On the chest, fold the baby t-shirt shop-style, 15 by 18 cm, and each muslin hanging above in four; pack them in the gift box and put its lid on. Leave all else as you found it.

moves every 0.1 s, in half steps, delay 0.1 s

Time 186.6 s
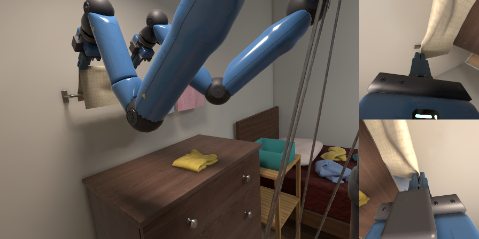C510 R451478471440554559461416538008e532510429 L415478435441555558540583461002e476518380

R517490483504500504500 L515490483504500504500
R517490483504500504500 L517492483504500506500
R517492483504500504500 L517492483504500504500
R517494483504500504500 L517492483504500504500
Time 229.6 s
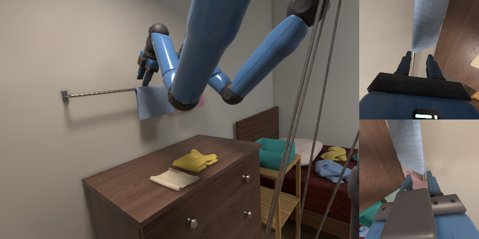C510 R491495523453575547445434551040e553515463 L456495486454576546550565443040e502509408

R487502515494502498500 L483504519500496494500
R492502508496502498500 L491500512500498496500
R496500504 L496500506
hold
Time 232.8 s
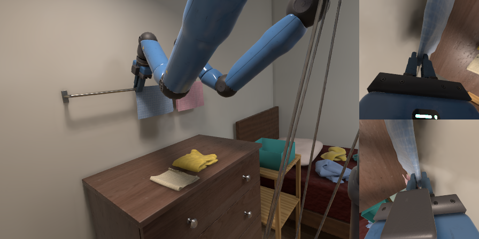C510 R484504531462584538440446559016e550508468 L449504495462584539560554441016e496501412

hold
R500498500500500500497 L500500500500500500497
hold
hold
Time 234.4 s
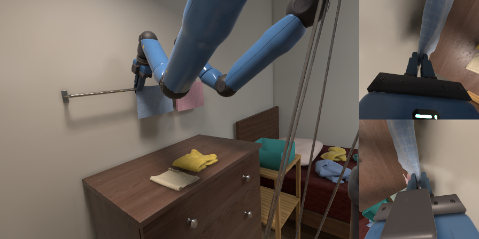C510 R485503531462585538440447560014e549508468 L449503495462584538560554441014e496500413

R502492498 L502492498
R502494498 L502492498
R502494498
R502494498 L502494498
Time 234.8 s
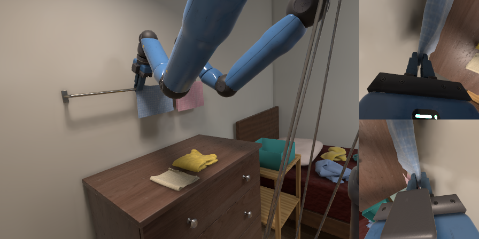C510 R485502530462584538441446559014e549508468 L449502495462584538560554441014e496500413

R502492496 L502490496
L502490496
R502494498 L500494498500500502497
R500498500500500500497 L500500500
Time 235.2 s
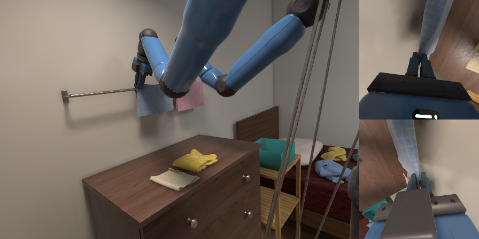C510 R485501530462584538441446559013e549508468 L450500494462584539560554441012e496500413

L500502500500500500500
R500500500 L500500500
L502498498500500500497
R502498498 L502496498
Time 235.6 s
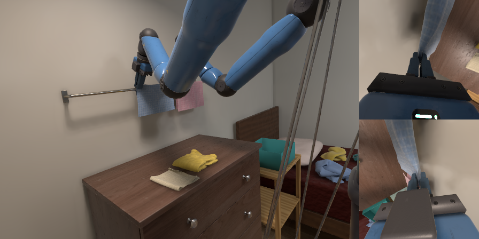C510 R486501530462584538441446559012e549508468 L450500494461584538560554441010e497500413

R500498498500500500497 L502498498
R500498498 L502496498
R502496498500500500497
R504494498 L502494498
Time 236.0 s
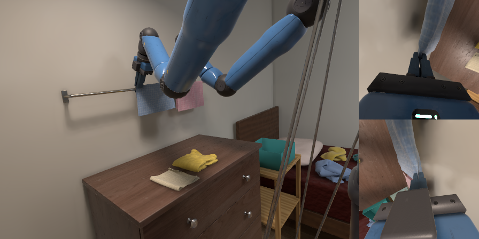C510 R486500529462584538441446559003e549507468 L450500493461584538560555441009e497500413

R504494498 L504494498
R502496498500500500507
hold
hold
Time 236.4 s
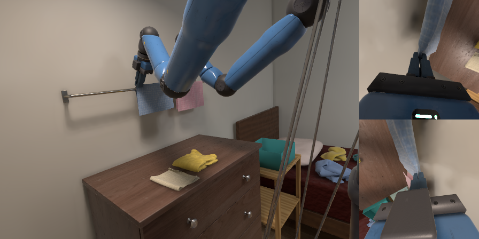C510 R486499529462584538441446559002e549507468 L451499493461584538560555441009e497500413

hold
hold
hold
hold
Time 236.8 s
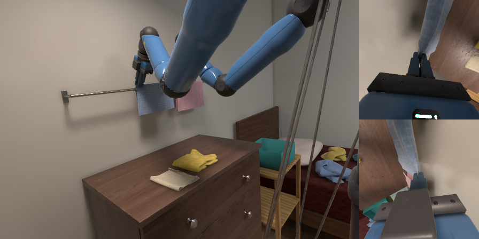C510 R486499529462584538441446559002e549507468 L451499493461584538560555441009e497500413

hold
hold
hold
hold
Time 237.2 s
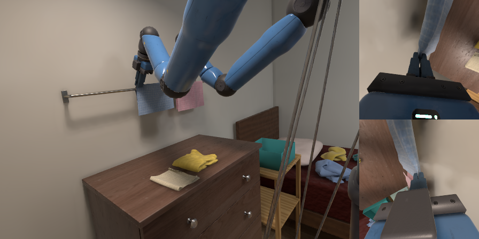C510 R486499529462584538441446559002e549507468 L451499493461584538560555441009e497500413

hold
hold
hold
hold
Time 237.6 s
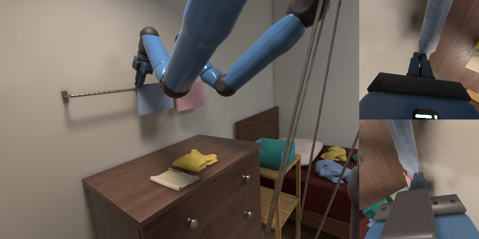C510 R486499529462584538441446559002e549507468 L451499493461584538560555441009e497500413

R502498500500500500490
hold
hold
R500498498 L500498498
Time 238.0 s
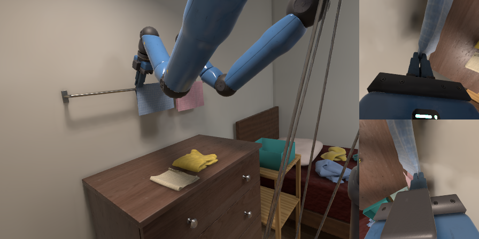C510 R486499529462584538441446559002e549507468 L451499493461584538560555441009e497500413

R502494496502500502500 L502494496502500502500
R504490496504500504500 L504490496504500504500
R506486494506500506500 L508484494506500506500
R508480492506500506500 L508482492506500506500
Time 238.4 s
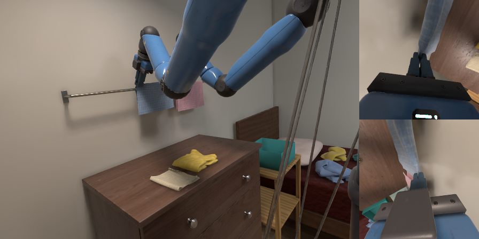C510 R486498529460583540441444559002e549508468 L451498493460583540559556442009e497501413

R510478490508500508500 L508480490506500508500
R512478489508500510500 L510478490508500508500
R510478490508498508500 L510478490508500508500
R510476490508500508500 L510478490508500510500
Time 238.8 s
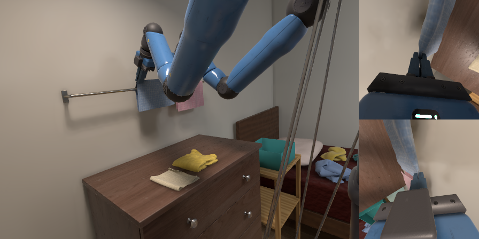C510 R488494527455578544445437555002e551511466 L453494491456578544556563445009e499504412

R510478490508500508500 L512476489508500510500
R510478490508500510500 L512476489508500508500
R510476492508500510500 L510478490508500508500
R510474490510500510500 L510476490508500510500
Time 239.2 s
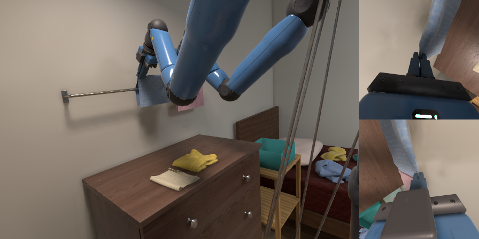C510 R491489525451572549449430551002e552513465 L455489489451572549551570450009e502507410

R512474489510500510500 L510474490508500510500
R511474487508500508500 L512474489510500510500
R511476487508500508500 L511476487510498508500
R511478487508500508500 L511478487508498508500
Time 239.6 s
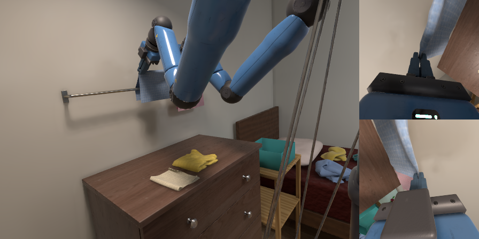C510 R493483522446565554454424546002e553515464 L457483487446564554546577455008e504509409

R511482487508500508500 L513482487506500508500
R511484487506500508500 L513486487506500508500
R513486485506500508500 L513486485506500506495
R515488485506500506500 L513488485504500506500
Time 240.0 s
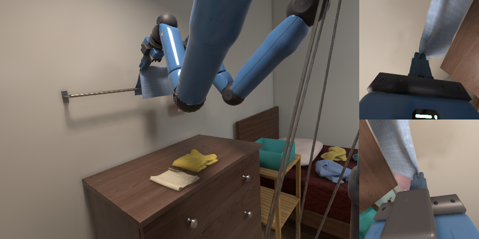C510 R496479520442558557459419541002e555517462 L460479484442558557541582460004e507512408

R515490485506500504500 L515490483504500506500
R515490483504500504500 L517490483506500504500
R517492481504500506500 L517490483506500504500
R517492481504500506500 L517492483504500506500
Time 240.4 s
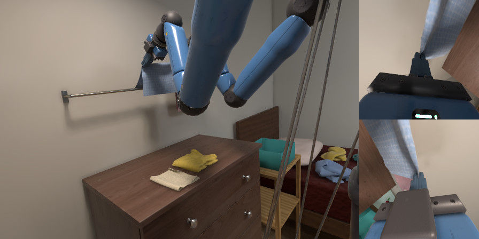C510 R499477516440553560462415538002e557519460 L463477480440553560538585463002e509514406

R517492483504500504500 L517494483
R517494483504500502500 L517494483502500502500
R515496485502500502500 L515496483502500502500
R513498485 L513498485502500502500
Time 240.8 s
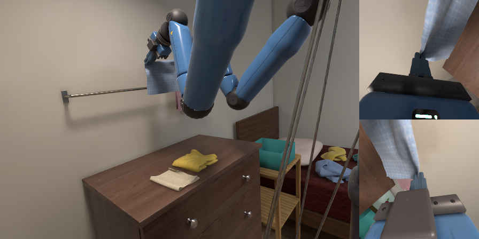C510 R503475513439549561465413535002e558522458 L467475477439550561536587465002e512517404

R513502485 L513500485
R515504485 L515504487
R515508487 L517510487
R518514489 L518514489
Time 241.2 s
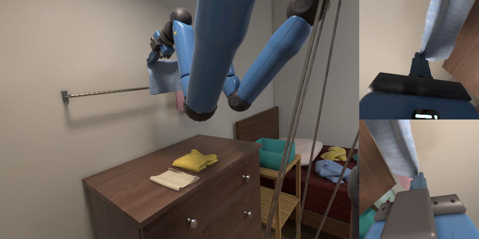C510 R506476509438549562465413535002e560523457 L470476474438549562535587466002e514519403

R518518489 L518518489498500498500
R518520491498500498500 L518520491
R518522493 L516524491
R516526493498500498500 L514526493498498498500
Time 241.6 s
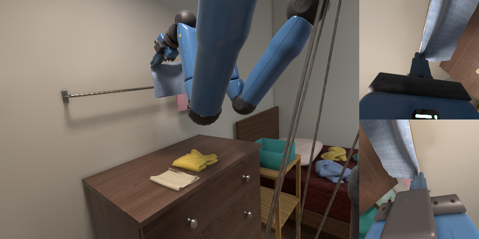C510 R510480507438550561465413535002e563527455 L474480471439550561535587465002e516522400

R512526495 L512526495
R510526498498500498500 L510526498498500498500
R508528498498500496500 L508528498498502498500
R506532498498500496500 L508532500498500496500
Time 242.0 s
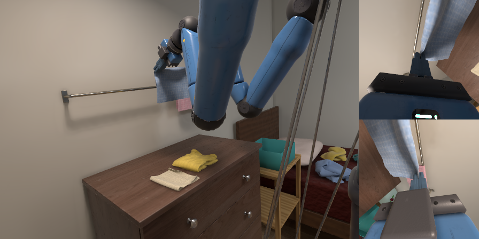C510 R513486506439552560464414536002e568530451 L477485470439551560537586464002e518525396

R504536500496500496500 L506536500496500494500
R506540500494500496500 L506542500494500494500
R506546500494500494500 L506544500494500494500
R506548502494500492500 L506546502494500494500
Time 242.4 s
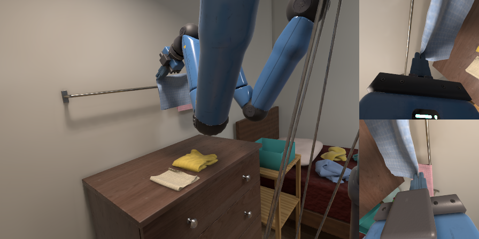C510 R514494506441555559461417539002e572534448 L478494470441555559540583461002e519528392

R506548502494500492500 L504548502494500492500
R506548500494500494500 L504548500494500492500
R504546500494500494500 L504546500494500494500
R504542500494500494500 L504542500494500494500
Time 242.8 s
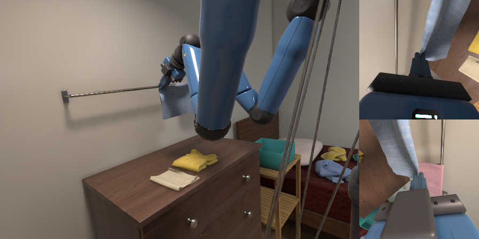C510 R515505507444561556456421543002e577537443 L479504471444561556544579457002e520531388

R504534500494500494500 L504536500494500494500
R502530500496500494500 L504530500494500494500
R500522500496500496500 L502520500
R500512500 L500512500498500498500
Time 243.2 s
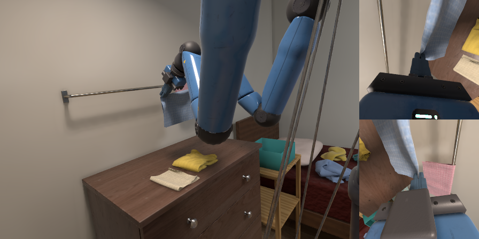C510 R516513507447566553453425546002e580538441 L480513471446566553547575454002e520532386

R502504500 L500506500
hold
R500500498
hold
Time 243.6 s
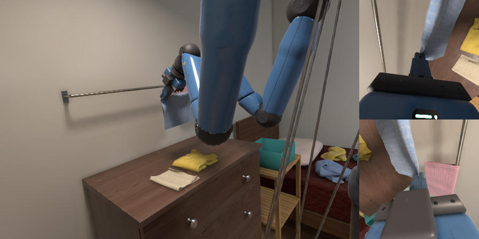C510 R516515507447567552453426547002e580539440 L480515471447567552548574453002e520532385

hold
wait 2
B500498500
B500492500
B501483500
